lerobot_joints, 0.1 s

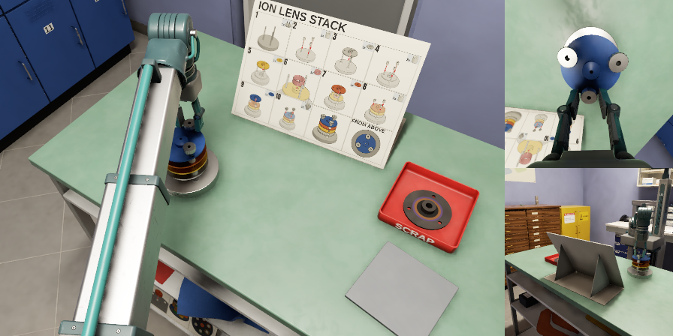R joints -29 102 185 185 0 -102 -167, 760 393 143, 0 0 -100, -27 96 0, 34. Torso joints 574. Camera 273 -124 845, 50 36 -78, 55 -83 -3
{"j1.pos": -29.0, "j2.pos": 101.6, "j3.pos": 184.7, "j4.pos": 184.7, "j5.pos": -0.1, "j6.pos": -101.8, "j7.pos": -166.8, "grip.pos": 35, "t1.pos": 573.7}

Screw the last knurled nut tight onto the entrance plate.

{"j1.pos": -29.0, "j2.pos": 101.6, "j3.pos": 184.7, "j4.pos": 184.7, "j5.pos": -0.2, "j6.pos": -101.8, "j7.pos": -167.8, "grip.pos": 22, "t1.pos": 573.7}
